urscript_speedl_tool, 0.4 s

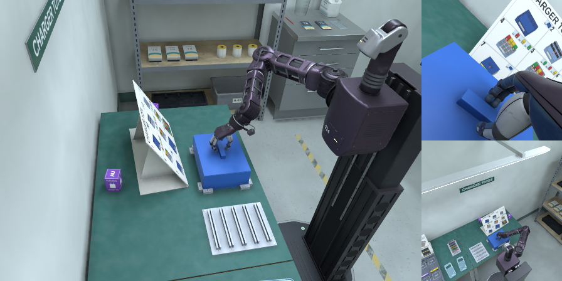R 95 889 997, -2 100 0, -98 -2 -18, 30, tips 12 18 104, 20 61 105, 5 61 105, -8 35 52, -18 34 48. Base. Camera 998, 4 65 76, 100 -6 0

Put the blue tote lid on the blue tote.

speedl(in_tool([0.000, -0.026, -0.138, 0.00, 0.00, 0.00]), a=5)
rq_move(65)
set_thumb([-0.001, -0.037, 0.000])
set_index([0.001, 0.036, 0.000])
set_middle([0.000, 0.036, 0.000])
set_ring([0.000, -0.003, 0.006])
set_little([0.002, -0.003, 0.002])
set_base([0.000, 0.000, 0.000])
